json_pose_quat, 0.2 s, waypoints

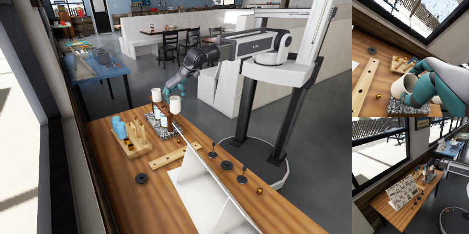R 667 -197 260, 0 0 -100, 77 -63 0, 48, tips 15 14 122, 24 77 123, 6 78 123, -7 29 64, -17 31 56. Base. Camera 1251 397 683, -60 -60 -53, -69 72 -4
{"arm": {"position": [0.667, -0.197, 0.260], "rotation": [0.001, -0.904, -0.428, 0.000], "gripper": 0.048, "thumb": [0.015, 0.014, 0.122], "index": [0.024, 0.077, 0.123], "middle": [0.006, 0.078, 0.123], "ring": [-0.007, 0.029, 0.064], "little": [-0.017, 0.031, 0.056]}, "base": [0.000, 0.000, 0.000]}

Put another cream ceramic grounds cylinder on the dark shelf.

{"arm": {"position": [0.652, -0.249, 0.274], "rotation": [-0.002, -0.904, -0.426, 0.002], "gripper": 0.034, "thumb": [0.015, 0.032, 0.118], "index": [0.023, 0.067, 0.122], "middle": [0.006, 0.068, 0.121], "ring": [-0.008, 0.029, 0.063], "little": [-0.017, 0.031, 0.057]}}
